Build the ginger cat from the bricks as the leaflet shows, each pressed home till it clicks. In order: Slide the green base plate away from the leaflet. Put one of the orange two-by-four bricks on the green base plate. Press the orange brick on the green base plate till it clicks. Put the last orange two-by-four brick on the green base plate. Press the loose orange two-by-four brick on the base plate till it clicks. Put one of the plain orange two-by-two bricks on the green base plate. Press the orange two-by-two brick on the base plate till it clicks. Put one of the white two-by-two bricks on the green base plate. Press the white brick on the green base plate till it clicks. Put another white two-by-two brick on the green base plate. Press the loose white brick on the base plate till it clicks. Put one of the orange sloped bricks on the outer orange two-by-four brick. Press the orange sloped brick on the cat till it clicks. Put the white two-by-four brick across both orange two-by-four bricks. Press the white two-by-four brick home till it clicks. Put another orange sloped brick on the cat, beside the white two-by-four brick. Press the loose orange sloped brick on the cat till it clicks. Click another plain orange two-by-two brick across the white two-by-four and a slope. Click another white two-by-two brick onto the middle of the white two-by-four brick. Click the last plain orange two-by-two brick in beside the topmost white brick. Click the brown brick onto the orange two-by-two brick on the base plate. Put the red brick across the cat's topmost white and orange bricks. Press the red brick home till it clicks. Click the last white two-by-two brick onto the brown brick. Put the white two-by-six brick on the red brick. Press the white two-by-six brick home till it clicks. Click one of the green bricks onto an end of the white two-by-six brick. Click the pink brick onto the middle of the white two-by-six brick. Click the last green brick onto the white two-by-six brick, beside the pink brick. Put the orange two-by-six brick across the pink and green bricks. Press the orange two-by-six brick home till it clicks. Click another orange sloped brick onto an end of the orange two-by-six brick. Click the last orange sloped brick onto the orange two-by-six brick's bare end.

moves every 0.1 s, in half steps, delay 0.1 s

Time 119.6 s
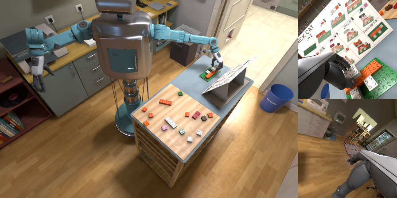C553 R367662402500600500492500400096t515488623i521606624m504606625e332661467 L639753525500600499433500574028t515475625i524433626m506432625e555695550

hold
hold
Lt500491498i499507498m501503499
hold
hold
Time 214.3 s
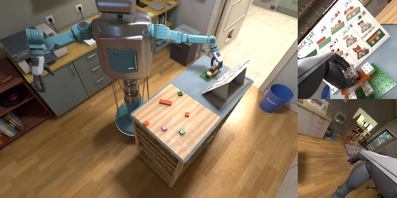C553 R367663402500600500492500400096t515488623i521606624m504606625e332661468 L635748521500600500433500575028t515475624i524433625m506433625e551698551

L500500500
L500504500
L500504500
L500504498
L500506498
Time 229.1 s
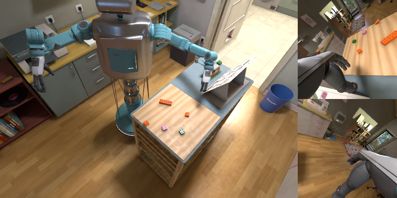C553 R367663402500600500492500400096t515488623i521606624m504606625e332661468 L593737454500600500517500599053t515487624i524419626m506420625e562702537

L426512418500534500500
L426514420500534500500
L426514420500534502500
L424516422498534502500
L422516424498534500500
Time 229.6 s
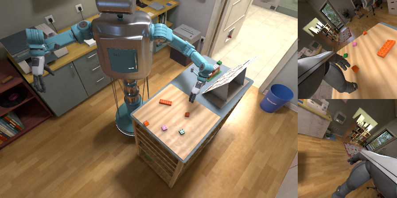C553 R367663402500600500492500400096t515488623i521606624m504606625e332661468 L573741433500600501548499588053t515487624i524419626m506420625e569703522

L422516424498534500500
L422518424500532502500
L420520426500532502500
L418520428498532500500e487516409
L418520428498530500500e473522407
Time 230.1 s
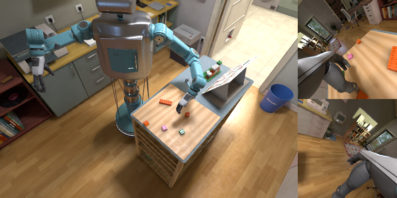C553 R367663402500600500492500400096t515488623i521606624m504606625e332661468 L552746413500600501572499569053t515487624i524419626m506420625e574703500

L416522428498530502500e461522404
L416522428500530502500e453520404
L416524430500528502500
L422528436498526500500
L444532455498520500500
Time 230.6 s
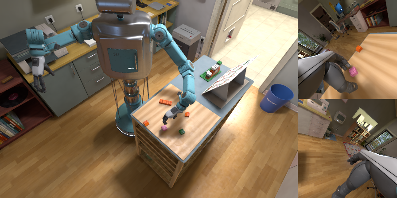C553 R367663402500600500492500400096t515488623i521606624m504606625e332661468 L530752394500600501588500547053t515487624i524419626m506420625e563708474

L469534476498514500500
L487524491
hold
L500500500500500500500
hold
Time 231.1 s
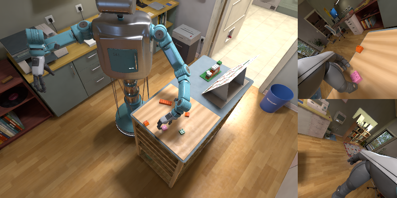C553 R367663402500600500492500400096t515488623i521606624m504606625e332661468 L524758389500600500592500540053t515487624i524419626m506420625e556710466

hold
L500518500t501494500i500505500m500505500
L500536500
L500540500i500505500
L500534500t500496500i500506500m501504500
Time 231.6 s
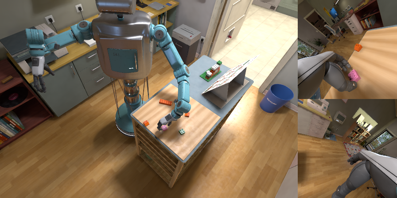C553 R367663402500600500492500400096t515488623i521606624m504606625e332661468 L524763389500600500592500539044t515482624i524424626m506424625e554710466

L500526500t500496500i500506500m501504500
L500516502t500496500i500506500m500504500
L500506500t500496500i500506500m500504500
Lt500496500i500506500m500504500
Lt500496500i500506500m500504501
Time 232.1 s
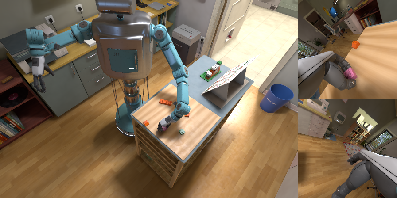C553 R367663402500600500492500400096t515488623i521606624m504606625e332661468 L524767389500600500592500539032t515477625i524432626m507430625e553712466

Lt500501500i500501500m500504501
Lt500501500m500505500
L500498500t500496499i499505499m500501499
L500480500t500490498i499507498m500501498
L504458504500498500500t501488498m500502499
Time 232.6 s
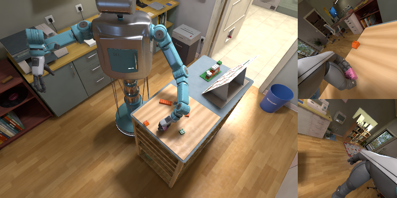C553 R367663402500600500492500400096t515488623i521606624m504606625e332661468 L523767389500600500592500539029t515478625i524435626m507433625e553712465

L523440519500490500500
L544436538500482500500
L563446553500476500500m499504499
L576462564500472500500
L582472568500470502500
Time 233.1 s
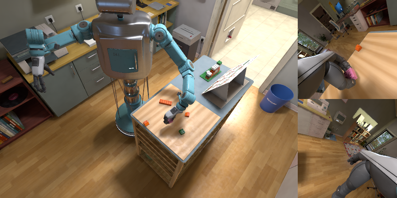C553 R367663402500600500492500400096t515488623i521606624m504606625e332661468 L534753398501600500585500552028t515476625i524435626m506433625e563709475

L582476570500468502500e541478596
L580476572502468500500e529480597
L580478572502468500500
L580480574502466500500
L580480574500466500500
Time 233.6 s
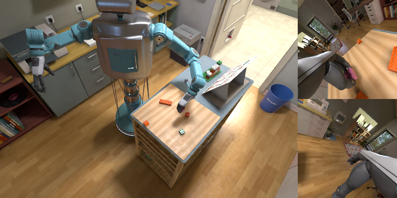C553 R367663402500600500492500400096t515488623i521606624m504606625e332661468 L556746417500600500566501575028t515476625i524435626m506433625e574703501

L578480576500466500500
L576480578502464500500
L576482578502464498500
L576484580502464498500
L574486580502464500500
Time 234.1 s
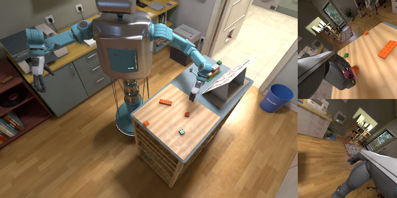C553 R367663402500600500492500400096t515488623i521606624m504606625e332661468 L576741437500600499539501592028t515476625i524435626m506433625e570701524

L572486582502462500500
L570488582500462500500
L571488584500464500500
L569490584502464498500
L569490586502464498500
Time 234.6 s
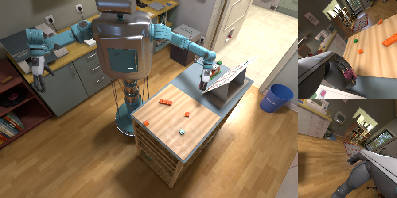C553 R367663402500600500492500400096t515488623i521606624m504606625e332661468 L595737459499600499505501600028t515476625i524435626m506433625e561700540

L567490587500464500500
L565492587500464500500
L565494589502466500500
L565494589502466500500
L563494591502466498500e484506507
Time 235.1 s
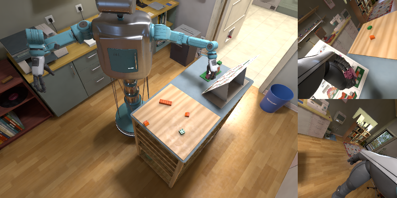C553 R367663402500600500492500400096t515488623i521606624m504606625e332661468 L613735483499600500473500596028t515476625i524435626m506433625e554697549

L561496593500466498500e486516499
L559498591500468500500e494506500
L559498593502470500500
L559500593502470500500
L557504591500472498500
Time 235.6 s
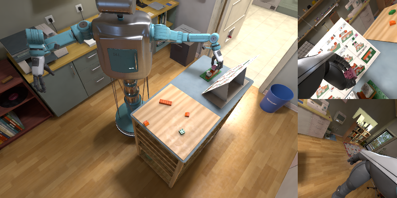C553 R367663402500600500492500400096t515488623i521606624m504606625e332661468 L629734507499600500446500584028t515476625i524435626m506433625e552697550

L548516580500480498500
L539528562502488500500
L526536537502494500500
L513536513
L504524502
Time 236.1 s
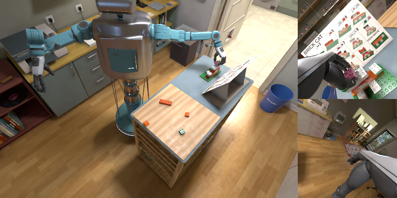C553 R367663402500600500492500400096t515488623i521606624m504606625e332661468 L640740524499600499435500576028t515476625i524435626m506433625e556695550

L500508500
hold
hold
L502502502500494500500
L504504504500488500500
L504504504500490500500
